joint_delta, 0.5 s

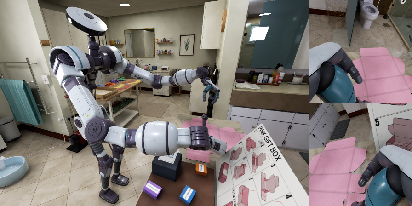R joints 63 24 -31 57 75 -66 27, 883 -138 83, -25 76 -60, 94 4 -34, 23, tips 21 27 154, 23 85 155, 8 54 93. L joints 64 34 -28 72 69 -75 35, 862 241 194, -17 -65 -74, -96 -5 27, 26, tips 21 -23 153, 23 -85 155, 8 -55 93. Torso joints 537. Base. Camera 835 -812 585, -34 86 -38, 93 36 -3

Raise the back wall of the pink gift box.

R493492502480501511479495t500505500i500499500m500500501 L446447545345565574388492t500491500i500502500m500500501 B500500500
